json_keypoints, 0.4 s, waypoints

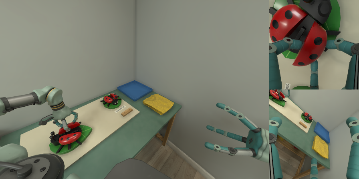R 426 -118 292, 23 97 -12, 96 -20 18, 142, tips 0 -82 147, 71 41 147, -71 41 147. L 229 589 77, -5 -10 -99, -53 84 -5, 52, tips 0 34 138, 31 -17 136, -29 -16 135. Base. Camera 102 43 585, 75 40 -53, 47 -88 0
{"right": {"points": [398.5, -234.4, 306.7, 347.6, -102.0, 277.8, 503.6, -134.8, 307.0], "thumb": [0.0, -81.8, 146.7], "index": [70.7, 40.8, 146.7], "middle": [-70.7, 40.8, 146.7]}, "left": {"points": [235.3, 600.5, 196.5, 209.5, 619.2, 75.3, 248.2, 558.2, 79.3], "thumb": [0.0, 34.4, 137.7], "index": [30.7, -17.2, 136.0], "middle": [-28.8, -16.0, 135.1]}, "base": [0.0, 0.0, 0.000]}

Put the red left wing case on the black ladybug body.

{"right": {"points": [398.8, -234.8, 306.4, 348.0, -102.3, 277.6, 503.9, -135.2, 307.0]}, "left": {"points": [234.5, 599.8, 193.3, 212.8, 611.8, 72.4, 244.2, 563.3, 75.8], "thumb": [0.0, 30.9, 136.2], "index": [23.7, -13.8, 134.5], "middle": [-23.8, -17.0, 134.1]}, "base": [0.1, 0.1, 0.000]}
